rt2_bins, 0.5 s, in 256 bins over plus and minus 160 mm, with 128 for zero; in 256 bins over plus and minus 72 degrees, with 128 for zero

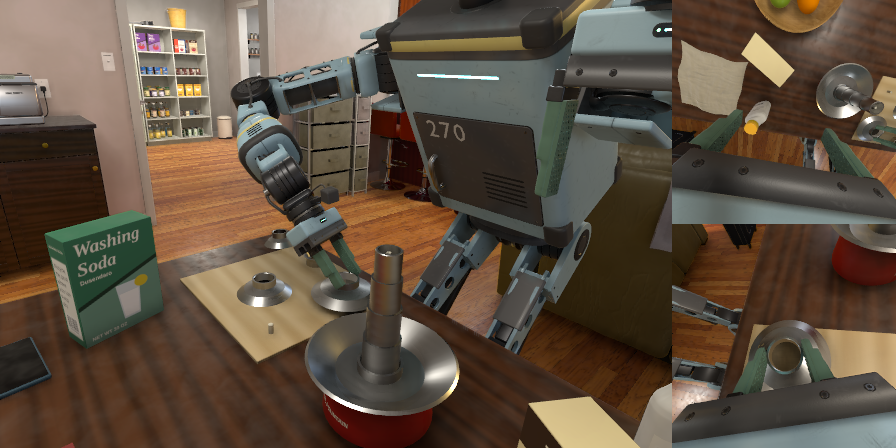R 374 -35 53, -23 62 -75, 94 34 0, 48. L 464 386 326, 0 0 -100, 0 -100 0, 110. Camera 798 474 407, -57 -74 -36, -79 61 3

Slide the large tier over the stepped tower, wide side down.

0 136 142 221 128 128 122 171 128 128 128 128 128 128 0
